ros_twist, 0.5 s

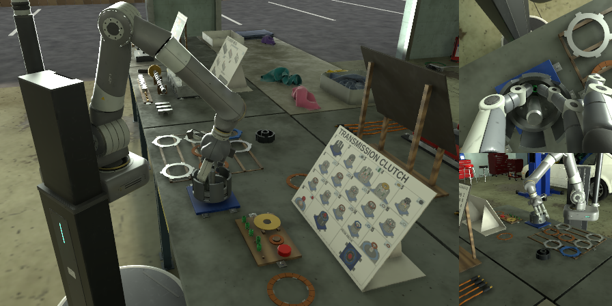R 219 -288 926, -15 31 -94, 90 44 0, 7, tips 0 -18 175, 30 106 172, 0 13 177, -30 99 175. Base. Camera -611 -1086 1601, 69 57 -45, 64 -77 0

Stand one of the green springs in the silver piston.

twist: {linear: {x: 0.000, y: -0.001, z: -0.004}, angular: {x: 0.00, y: 0.00, z: 0.00}}
gripper: {position: 0.000}
thumb: {thumb_x: 0.000, thumb_y: -0.005, thumb_z: 0.002}
index: {index_x: 0.000, index_y: -0.005, index_z: 0.003}
middle: {middle_x: 0.000, middle_y: 0.010, middle_z: 0.005}
ring: {ring_x: 0.000, ring_y: 0.000, ring_z: 0.000}
cmd_vel: {linear: {x: 0.000, y: 0.000}, angular: {z: 0.000}}
